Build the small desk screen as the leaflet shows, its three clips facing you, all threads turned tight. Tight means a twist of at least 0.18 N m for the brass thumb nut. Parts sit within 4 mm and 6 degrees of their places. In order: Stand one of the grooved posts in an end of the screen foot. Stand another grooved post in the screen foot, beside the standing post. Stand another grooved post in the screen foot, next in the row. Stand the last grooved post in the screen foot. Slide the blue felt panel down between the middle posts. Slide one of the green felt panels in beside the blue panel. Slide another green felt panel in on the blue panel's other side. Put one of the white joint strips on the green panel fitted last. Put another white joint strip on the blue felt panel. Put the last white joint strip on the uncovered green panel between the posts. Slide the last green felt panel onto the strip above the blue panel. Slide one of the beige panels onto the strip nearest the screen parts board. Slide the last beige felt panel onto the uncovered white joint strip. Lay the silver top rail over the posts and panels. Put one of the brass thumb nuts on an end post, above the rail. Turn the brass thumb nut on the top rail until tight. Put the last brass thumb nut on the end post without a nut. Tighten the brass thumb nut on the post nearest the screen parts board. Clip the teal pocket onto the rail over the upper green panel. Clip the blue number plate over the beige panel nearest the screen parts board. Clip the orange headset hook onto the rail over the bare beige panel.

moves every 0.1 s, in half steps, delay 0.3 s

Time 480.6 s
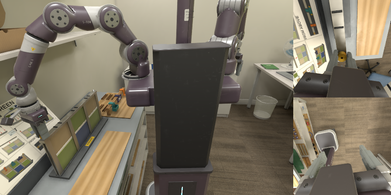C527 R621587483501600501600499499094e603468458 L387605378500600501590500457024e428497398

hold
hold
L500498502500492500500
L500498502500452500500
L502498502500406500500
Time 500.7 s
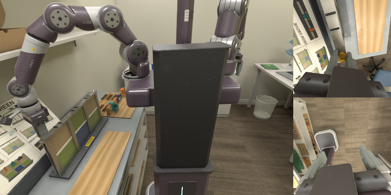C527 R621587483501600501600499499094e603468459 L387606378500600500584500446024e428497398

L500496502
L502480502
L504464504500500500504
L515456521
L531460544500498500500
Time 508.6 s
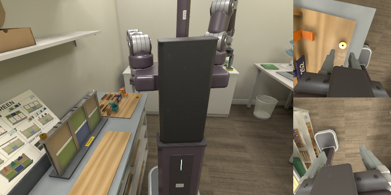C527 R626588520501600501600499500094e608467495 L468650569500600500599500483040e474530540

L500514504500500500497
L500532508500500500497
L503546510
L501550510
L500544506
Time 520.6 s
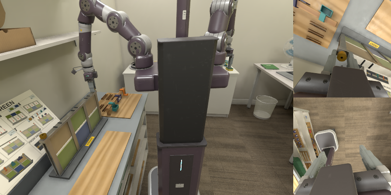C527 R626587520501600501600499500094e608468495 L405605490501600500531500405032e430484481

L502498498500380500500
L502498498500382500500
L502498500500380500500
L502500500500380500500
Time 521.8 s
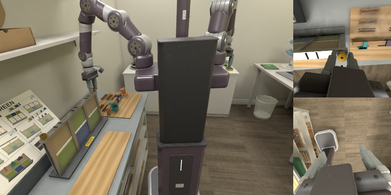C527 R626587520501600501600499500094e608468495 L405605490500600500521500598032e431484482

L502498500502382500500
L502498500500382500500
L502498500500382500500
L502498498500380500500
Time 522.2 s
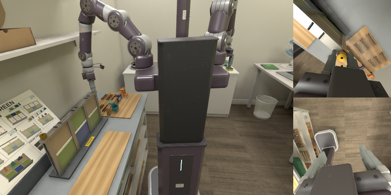C527 R626587520501600501600499500094e608468495 L405605490500600500438500578032e431484481

L502498498500380500500
L500498498500382500500
L500498500500380500500
L502498500500380500500
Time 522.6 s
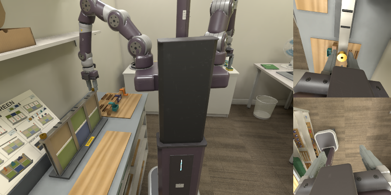C527 R626587520501600501600499500094e608468495 L405605490501600500401501513032e431484481

L502498500500408500483
L502498498500454500500
hold
hold
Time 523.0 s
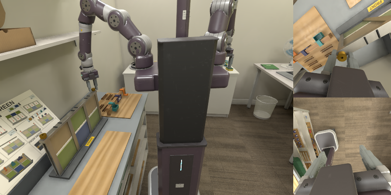C527 R626587520501600501600499500094e608468495 L405605490501600500427501432032e431484481

L502500498500528500500
Re500500498 L502500498500574500500e494498504
L502500498500608500500
L502500498500620500500
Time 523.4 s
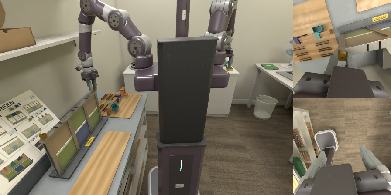C527 R626587520501600501600499500094e608468495 L405605490501600500440501420024e431484481

L502500498500622502500
L502500498500622502500
L502500498500622500500
L502500498500622500500
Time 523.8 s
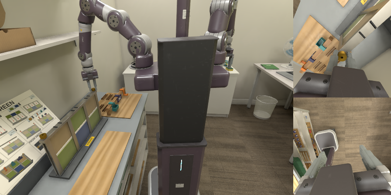C527 R626588520501600501600499500094e608468495 L405605490501600500404501473024e430484481

L502500498500620500500
L500500498500620500500
L500500498500620500500
L500500498500620500500
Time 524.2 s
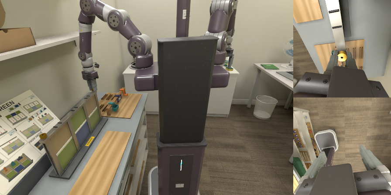C527 R626588520501600501600499500094e608468495 L405605490500600500426501567024e431484482

L500500498500620500500
L500500498500620500500
L500500500500620500500
L500500500500620500500
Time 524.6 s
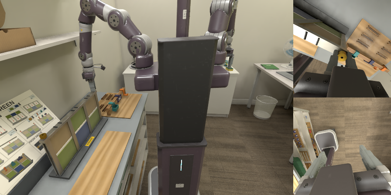C527 R626588520501600501600499500094e608468495 L405605490500600500505500600024e431484481

L500500500500620500500
L500500500500622500500
L500500500500620500500
L502500500500622500500
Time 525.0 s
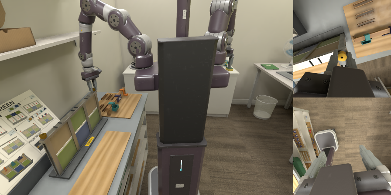C527 R626587520501600501600499500094e608468495 L405605490500600500580500560024e431484481

L502500500500620500500
L502500500500622500500
L502500500500620500500
L502500500500620500500
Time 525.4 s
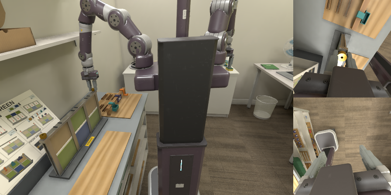C527 R626587520501600501600499500094e608468495 L405605490500600500599500486024e431484481

L502500500500596500500
L502500500500548500500
hold
hold
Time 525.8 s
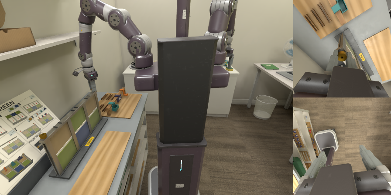C527 R626587520501600501600499500094e608468495 L405605490500600500544500410024e431484481

L504500500500500500510
L504500500500500500508
L502498500500492500500
L500498498500450500500
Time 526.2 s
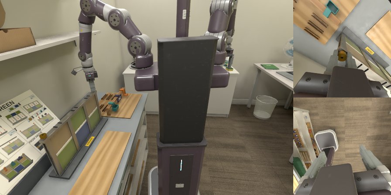C527 R626587520501600501600499500094e608468495 L405605490500600500533500406027e431484481

L500498498500406500500
L500498498500386500500
L500498500500380500500
L502498500500378500500
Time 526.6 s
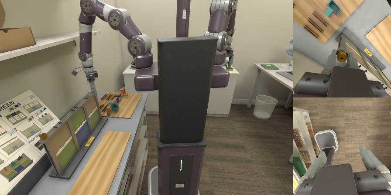C527 R626587520501600501600499500094e608468495 L405605490500600500554500416032e431485481

L502498500500378500500
L500498498500380500500
L500498498500378500500
L502498498500378500500
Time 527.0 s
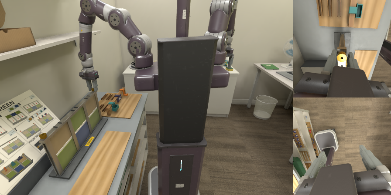C527 R626587520501600501600499500094e608468495 L405605490500600500598500478032e431485481

L502498500500380500500
L502498500500378500500
L502498498500380500500
L502500498500380500500
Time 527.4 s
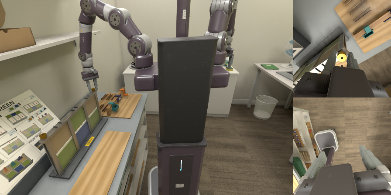C527 R626587520501600501600499500094e608468495 L405605490500600500579500561032e431485481

L500500498500378500500
L500498498500378500500
L502498498500380500500
L502498500500380500500
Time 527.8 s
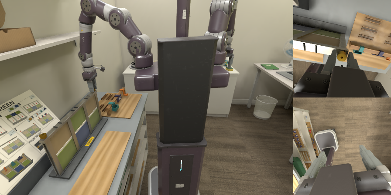C527 R626587520501600501600499500094e608468495 L405605490500600499491501600032e431485481

L502498500500380500500
L502498500500378502500
L502498498500380502500
L500498498500380500500
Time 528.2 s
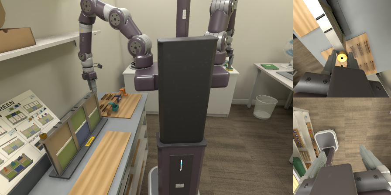C527 R626587520501600501600499500094e608468495 L405605490501600500417501556032e432485481

L500498498500378500500
L502498500500378500500
L502498500500388500483
L500498498500428500500
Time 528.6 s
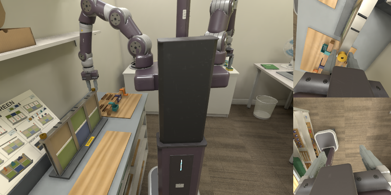C527 R626587520501600501600499500094e608468495 L405605490501600500404501471032e432485481

hold
hold
L502498498500508500500
L502498498500550500500
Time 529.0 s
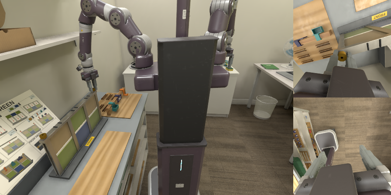C527 R626587520501600501600499500094e608468495 L405605490501600500440501420024e432485481

L502500498500594500500
Re500500498 L502498498500616500500e494498502
L502498498500620500500
L502498498500622500500
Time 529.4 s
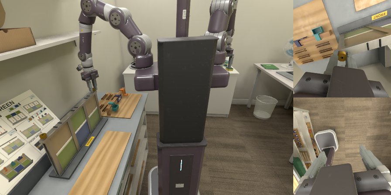C527 R626587520501600501600499500094e608468495 L405605490501600500431501428024e432485481

L502498498500622500500
L502500498500620500500
L502500498502622500500
L502498498502622500500
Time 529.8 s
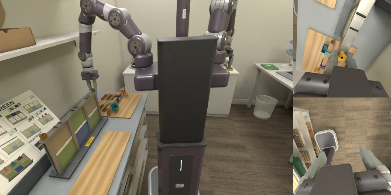C527 R626588520501600500600499500094e608468495 L405605490501600500400501507024e431485481

L502498498500620500500
L500498498500620500500
L500498498500622500500
L500498498500622500500
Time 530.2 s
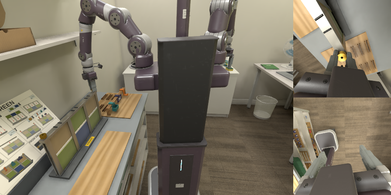C527 R626588520501600501600499500094e608468495 L405605490501600500442501582024e431485481

L500498500500620500500
L500498500500622500500
L500498500500622500500
L500498500500620500500
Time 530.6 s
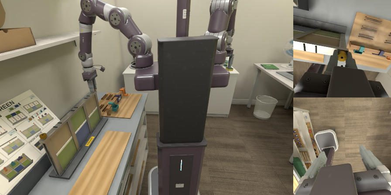C527 R626588520501600501600499500094e608468495 L405605490500600500526500597024e431485481

L500498500500620500500
L502498500500620500500
L502498500500622500500
L502500500500622500500
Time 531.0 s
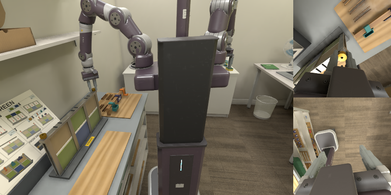C527 R626587520501600501600499500094e608468495 L405605490500600500591500541024e432485481

L502500500500622500500
L502498500500622500500
L502498500500612500500
L502498500500570500500
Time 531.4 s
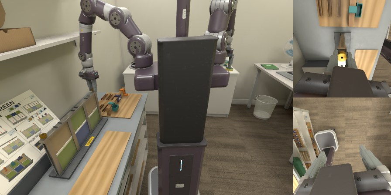C527 R626587520501600501600499500094e608468495 L405605490500600500584500445024e432485481

L502498500500526500500
hold
hold
L502498500500500500510
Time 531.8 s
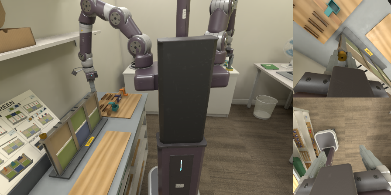C527 R626587520501600501600499500094e608468495 L405605490500600500535500406024e432485481

L502498500500500500508
hold
hold
L502500498500492500500
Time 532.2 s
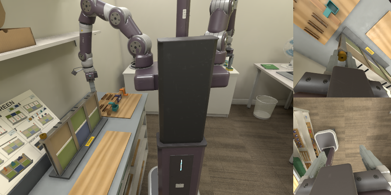C527 R626587520501600501600499500094e608468495 L405605490500600500533500406026e432485481

L502500498500450500500
L502498498500406500500
L502498498500386500500
L502498500500382500500
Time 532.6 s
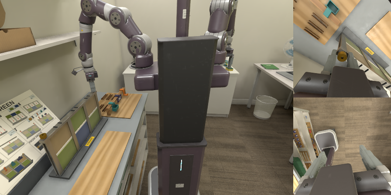C527 R626588520501600501600499500094e608468495 L405605490500600500535500406032e432485481

L500498500500378500500
L500498498500380500500
Re500500498 L502498498500380500500e492498500
L502498498500378500500
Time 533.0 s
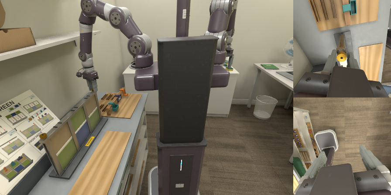C527 R626587520501600501600499500094e608468495 L405606490500600500590500457032e432485481

L502500498500378500500
L502500500500380500500
L502498500500380500500
L502498498500380500500
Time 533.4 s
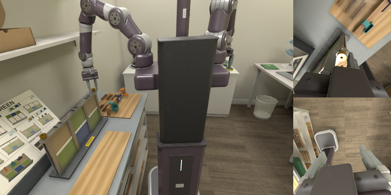C527 R626587520501600501600499500094e608468495 L405605490500600499590500543032e431484482

L500498498500378500500
L500498498500378500500
L502498500500378502500
L502498500500380502500
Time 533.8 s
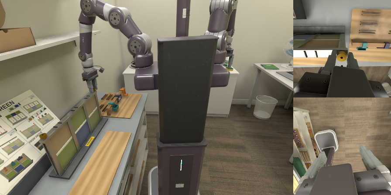C527 R626587520501600501600499500094e608468495 L405606490501600499525501597032e431485482

L502498500500380500500
L500498498502380500500
L500498498500380500500
L502498498500378500500
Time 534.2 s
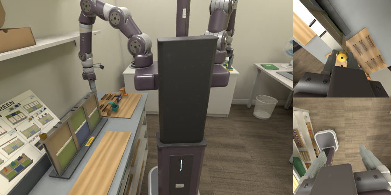C527 R626587520501600501600499500094e608468495 L405606490500600499431501573032e431485482

L502498500500378500500
L502498500500378502500
L502498498500378500500
L502498498500388500483
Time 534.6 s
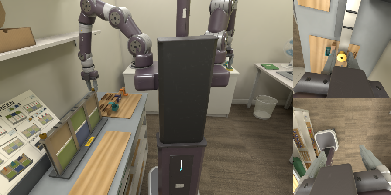C527 R626587520501600501600499500094e608468495 L405606490501600500400501493032e431485481

L500498498500430500500
L502498500500474500500
hold
L502498500500508500500
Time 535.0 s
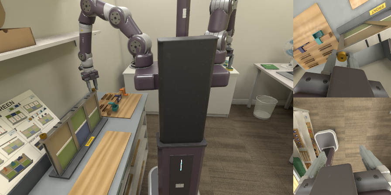C527 R626587520501600501600499500094e608468495 L405605490501600500432501426025e431485481

L502498500500550500500
L502500500500594500500
L502498500500616500500
L502498500500620500500
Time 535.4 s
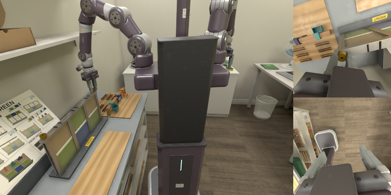C527 R626587520501600501600499500094e608468495 L405605490501600500440501420024e431485481

L502498500500620500500
L502498500500622500500
L502500500500622500500
L502500500500622500500
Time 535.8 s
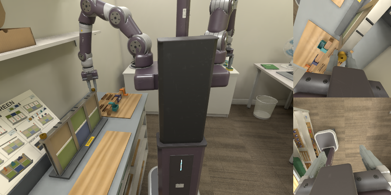C527 R626587520501600501600499500094e608468495 L405605490501600500400501495024e432485481

L502498500502620500500
L502498500502620500500
L502498500500620500500
L502498500500620500500
